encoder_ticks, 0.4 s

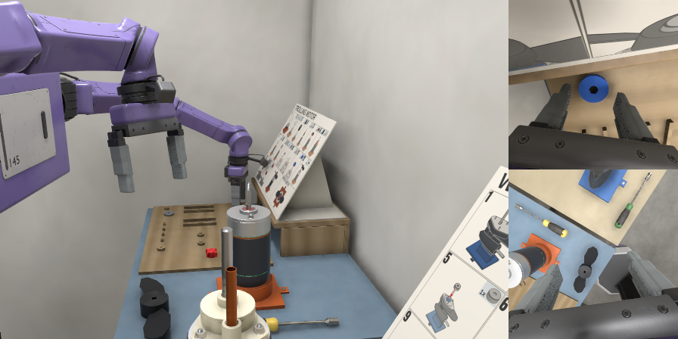R joints 123 46 77 121 -37 -113 -31, 413 -146 335, 13 -11 -98, -63 -77 0, 94. L joints 87 66 61 58 87 74 -43, 501 590 47, 0 0 -100, -17 -99 0, 62. Torso joints 745. Base. Camera 598 -827 535, -3 97 -26, 100 3 0
3450,2570,2928,3430,1629,764,1694,94,3041,2795,2739,2702,3033,2895,1564,62,745,0,0,2048

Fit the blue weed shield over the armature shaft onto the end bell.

3449,2568,2928,3427,1628,764,1693,94,2991,2763,2748,2656,3072,2860,1556,62,745,0,0,2048
